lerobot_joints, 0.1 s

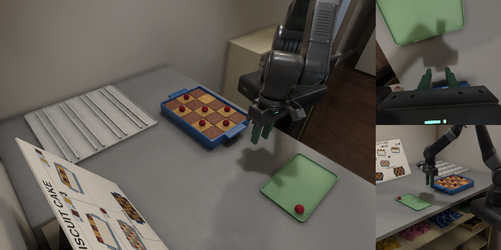R joints -46 37 97 0 46 -48, 417 272 932, 0 -1 -100, 100 7 0, 34. Torso joints 487. Base. Camera 885 628 1419, -40 -66 -64, -87 49 4
{"j1.pos": -45.7, "j2.pos": 36.9, "j3.pos": 97.0, "j4.pos": -0.3, "j5.pos": 46.2, "j6.pos": -48.0, "grip.pos": 31, "t1.pos": 487.4, "forward.pos": 0.0, "left.pos": 0.0, "turn_left.pos": 0.0}

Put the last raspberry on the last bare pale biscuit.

{"j1.pos": -50.1, "j2.pos": 41.9, "j3.pos": 88.4, "j4.pos": 0.0, "j5.pos": 49.7, "j6.pos": -41.5, "grip.pos": 31, "t1.pos": 487.4, "forward.pos": 0.1, "left.pos": 0.0, "turn_left.pos": 0.0}
